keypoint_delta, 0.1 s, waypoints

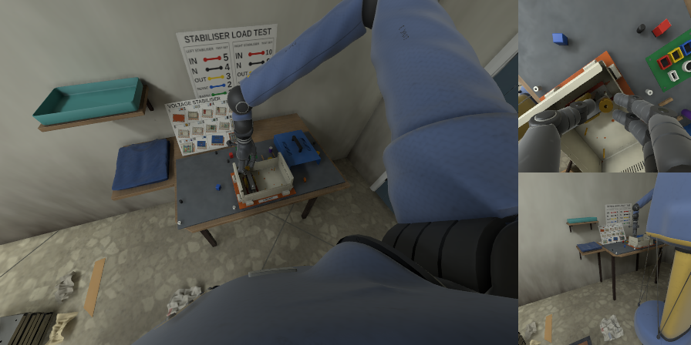R -61 671 540, 0 100 0, 35 0 94, 29, tips 0 -27 177, 15 25 178, -15 25 178. Base. Head -17 53. Camera 1571, 0 80 60, 100 0 0

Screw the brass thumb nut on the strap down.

R500500500518500492482500508t500500499i500500500m500500500 B500500500 E504500
